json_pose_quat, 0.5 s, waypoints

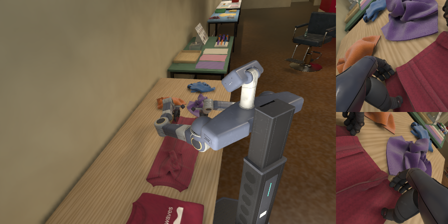R 535 -110 838, 1 0 -100, 92 -40 1, 51, tips 15 14 124, 21 80 125, 4 80 125, -13 80 122, -28 82 109. L 681 39 838, 0 0 -100, -68 74 0, 51, tips 15 -14 124, 21 -80 125, 4 -80 125, -12 -80 121, -28 -83 109. Base. Camera -575 688 1801, 77 -35 -54, -47 -88 -9
{"right": {"position": [0.535, -0.110, 0.838], "rotation": [0.003, 0.836, 0.549, 0.001], "gripper": 0.051, "thumb": [0.015, 0.014, 0.124], "index": [0.021, 0.080, 0.125], "middle": [0.004, 0.080, 0.125], "ring": [-0.013, 0.080, 0.122], "little": [-0.028, 0.082, 0.109]}, "left": {"position": [0.681, 0.039, 0.838], "rotation": [0.001, 0.364, -0.931, 0.002], "gripper": 0.051, "thumb": [0.015, -0.014, 0.124], "index": [0.021, -0.080, 0.125], "middle": [0.004, -0.080, 0.125], "ring": [-0.012, -0.080, 0.121], "little": [-0.028, -0.083, 0.109]}, "base": [0.000, 0.000, 0.000]}

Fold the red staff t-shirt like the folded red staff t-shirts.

{"right": {"position": [0.527, -0.106, 0.835], "rotation": [0.001, 0.836, 0.549, -0.001], "gripper": 0.023, "thumb": [0.016, 0.033, 0.123], "index": [0.020, 0.063, 0.125], "middle": [0.004, 0.067, 0.125], "ring": [-0.013, 0.063, 0.122], "little": [-0.028, 0.065, 0.109]}, "left": {"position": [0.675, 0.045, 0.834], "rotation": [0.002, 0.364, -0.932, -0.001], "gripper": 0.018, "thumb": [0.015, -0.032, 0.124], "index": [0.021, -0.065, 0.126], "middle": [0.004, -0.065, 0.126], "ring": [-0.012, -0.064, 0.122], "little": [-0.027, -0.067, 0.110]}}
